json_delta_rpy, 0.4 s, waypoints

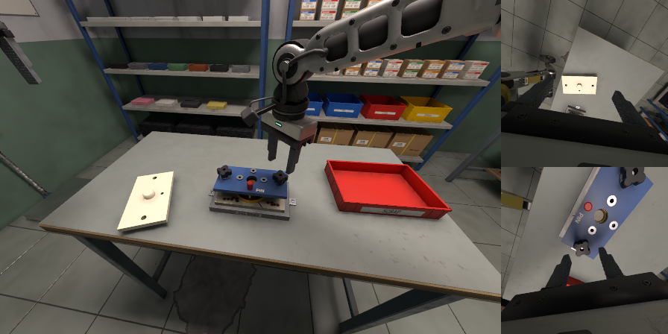R 448 -65 145, 0 0 -100, 78 62 0, 52. L 421 439 322, 0 0 -100, 100 6 0, 110. Base. Head 1 40. Camera 125 2 399, 76 2 -64, 2 -100 0

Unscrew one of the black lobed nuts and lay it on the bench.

{"right": {"position": {"x": -4.8, "y": -2.2, "z": -45.4}, "rotation": {"roll": 0.0, "pitch": 0.0, "yaw": -0.4}}, "left": {"position": {"x": 0.1, "y": -0.2, "z": 0.1}}, "base": {"forward": -0.1, "left": 0.0, "turn_left": 0.0}}
